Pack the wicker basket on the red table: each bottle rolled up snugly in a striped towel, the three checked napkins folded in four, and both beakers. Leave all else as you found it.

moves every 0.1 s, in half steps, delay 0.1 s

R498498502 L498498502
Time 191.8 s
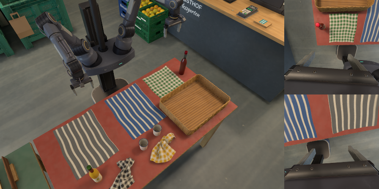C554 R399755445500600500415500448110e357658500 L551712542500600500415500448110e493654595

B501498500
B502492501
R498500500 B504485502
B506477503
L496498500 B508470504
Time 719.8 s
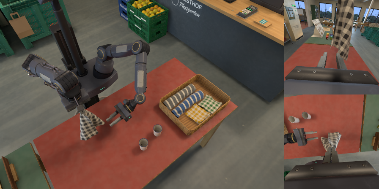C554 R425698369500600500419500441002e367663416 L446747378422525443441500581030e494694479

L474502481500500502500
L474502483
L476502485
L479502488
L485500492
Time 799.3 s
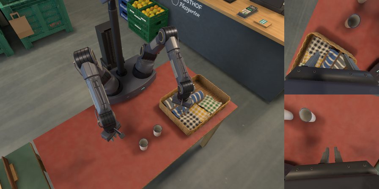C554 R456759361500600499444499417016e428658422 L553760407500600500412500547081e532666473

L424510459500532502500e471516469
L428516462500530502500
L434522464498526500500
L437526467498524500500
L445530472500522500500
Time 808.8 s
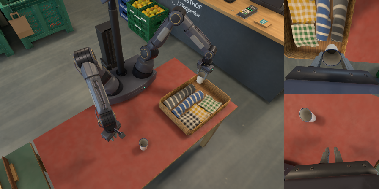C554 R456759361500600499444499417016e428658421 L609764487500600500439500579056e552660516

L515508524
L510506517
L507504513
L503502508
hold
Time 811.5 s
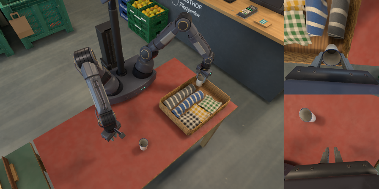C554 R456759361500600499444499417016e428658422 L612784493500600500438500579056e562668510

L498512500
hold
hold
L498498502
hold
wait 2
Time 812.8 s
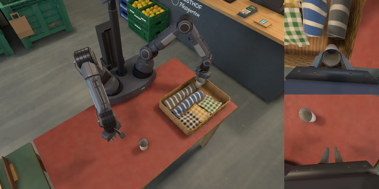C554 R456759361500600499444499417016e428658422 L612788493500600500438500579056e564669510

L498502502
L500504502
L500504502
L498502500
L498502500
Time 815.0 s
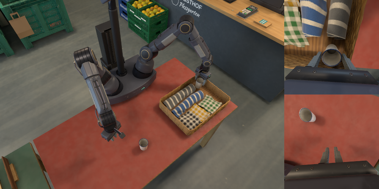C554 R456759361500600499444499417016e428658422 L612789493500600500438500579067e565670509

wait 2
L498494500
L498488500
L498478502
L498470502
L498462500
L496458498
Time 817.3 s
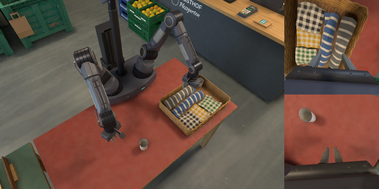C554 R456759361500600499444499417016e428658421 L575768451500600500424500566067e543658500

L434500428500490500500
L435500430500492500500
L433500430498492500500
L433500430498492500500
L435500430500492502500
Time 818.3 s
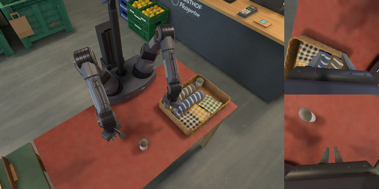C554 R456760361500600499444499417016e428658422 L540768411500600500414500551067e526665473

L435500432498492500500
L437500433498492500500
L435500430500490502500
L435500430500490502500
L439500433498492500500
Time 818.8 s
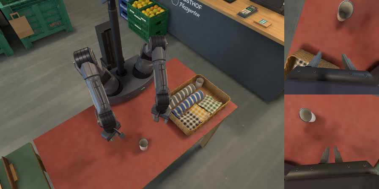C554 R456760361500600499444499417016e428658422 L522768391500600501410499544067e516674459

L439502437498494500500
L444506441498494500500
L453514448498494500500
L459520457
L466524464
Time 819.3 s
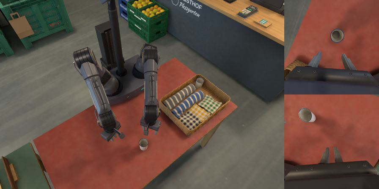C554 R456760361500600499444499417016e428658422 L507771375500600500407500538067e508688448

L471526469
L477526473
L480522478
L487514487
L491508493
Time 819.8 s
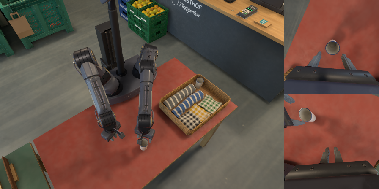C554 R456760361500600499444499417016e428658422 L500778366500600500408500538067e505699442

L496504498
hold
hold
hold
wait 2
L502496504
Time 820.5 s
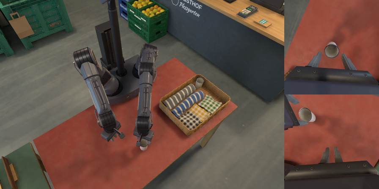C554 R456760361500600499444499417016e428658422 L499779365500600500408500538067e504700442

hold
hold
hold
L502504504500500500509
L502508504
L502514502
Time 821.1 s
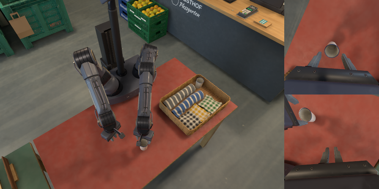C554 R456760361500600499444499417016e428658422 L500779366500600500408500538067e504700442

L500518502
L500520502500498500500
L500520504
L502522504
L502522504
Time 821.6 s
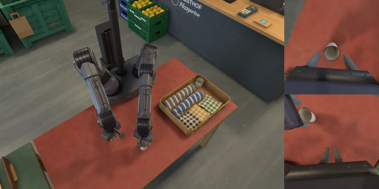C554 R456760361500600499444499417016e428658422 L500785366500600500407500537076e504703440

L500520502
L500518502500500502500
L500514502
L502510502
L500504504
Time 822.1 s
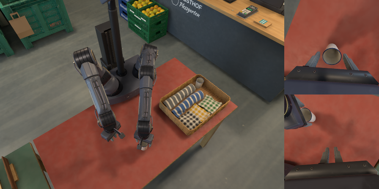C554 R456760361500600499444499417016e428658422 L500790365500600500407499537076e505706440

L500500504
hold
hold
L502498502500500500497
hold
hold
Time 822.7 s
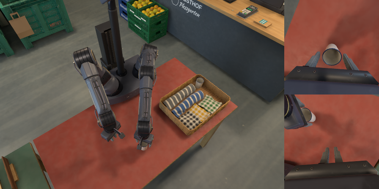C554 R456760361500600499444499417016e428658422 L500791365500600500407499537076e505706439

hold
L500498504500500500497
L500498504500500500497
L500498502500500500497
L500498502500500500497
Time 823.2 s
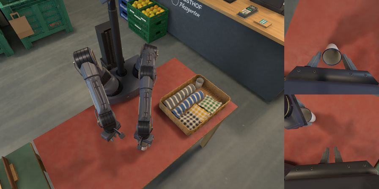C554 R456760361500600499444499417016e428658422 L499790366500600500407499537069e505706439

L502500502500500500497
L502498502498500500497
L500498504498500500497
L500498504500500500497
L500498504500500500497
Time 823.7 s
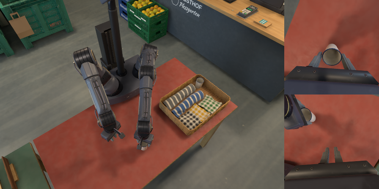C554 R456760361500600499444499417016e428658422 L499791366500600500407500537061e505706440

L502498502500500500497
L500498502500500500497
L500498502500500500497
hold
L502498504500500500497
L502498504500500500497
L500498502500500500497
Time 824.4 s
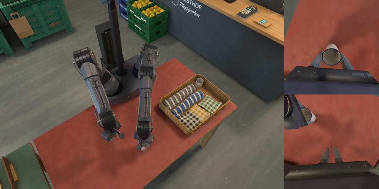C554 R456760361500600499444499417016e428658422 L500791366500600500407500537057e505706439

L500498502500500500497
L500498502500500500497
L502498504500500500497
L502496504498500500497
L502492504
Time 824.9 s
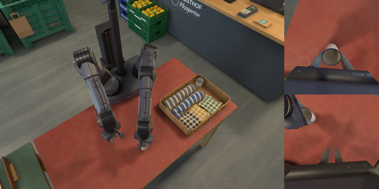C554 R456760361500600499444499417016e428658422 L500790366500600500407500537057e505705440

L502484504500500500497
L503478506500500500497
L503470508500500500497
L505462511500500500497
L508456515500500500497
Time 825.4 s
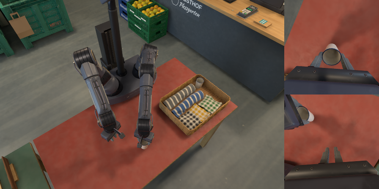C554 R456760361500600499444499417016e428658422 L500784367500600500407500537057e505701441

L514452520500500500497e502462518
L519452524500500500497e504458521
L525452531500500500497
L534454538500500500497
L541456543
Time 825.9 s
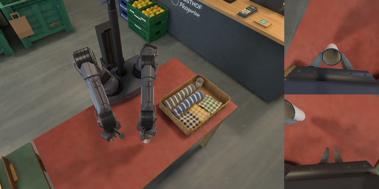C554 R456760361500600499444500417016e428658422 L506772374500600500407500537057e508687448

L545460547
L551464552500500500500
L554470556
L558474559
L562480559500498500500
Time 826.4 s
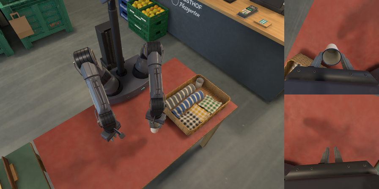C554 R456760361500600499444500417016e428658422 L520763388500600499407500537057e516673460

L566486562500496500500
L569490564
L571494566500496500500e530474542
L573498567
L573498567500496500500
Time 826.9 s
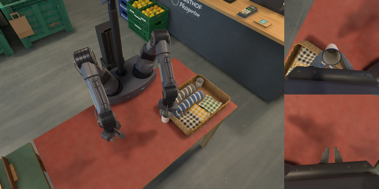C554 R456760361500600499444500417016e428658422 L539761405500600499406500534057e525665473

L573498567502496500500
L573498569502496500500
L573498567500496498500
L571498564500496498500
L571498566500496500500
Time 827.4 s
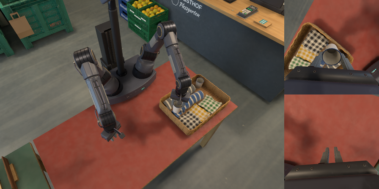C554 R456759361500600499444499417016e428658422 L559761423500600500405500531057e534660484

L573500567500496500500
L575500567500496500500
L573498567500496500500e521496527
L571498566500496500500
L571498566500496500500
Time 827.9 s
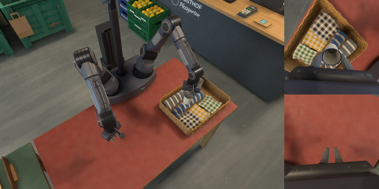C554 R456759361500600499444499417016e428658421 L579761441500600499404500527057e541659494

L571500566500496498500
L573498567500496498500
L571498564500496500500
L573498565500496500500
L568500562500496500500
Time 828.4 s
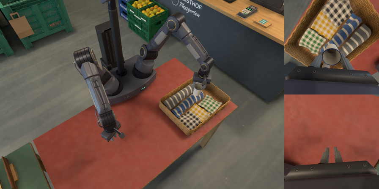C554 R456759361500600499444499417016e428658421 L599761458500600499403500524057e548660501

L566502562500496500500
L558504557
L554506552500498498500
L547508546
L540510539
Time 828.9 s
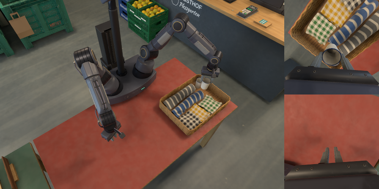C554 R456759361500600499444499417016e428658421 L616763473500600499402500521057e555664504

L529508529
L520506520
L512506515
L509504511
L505500507500498500497
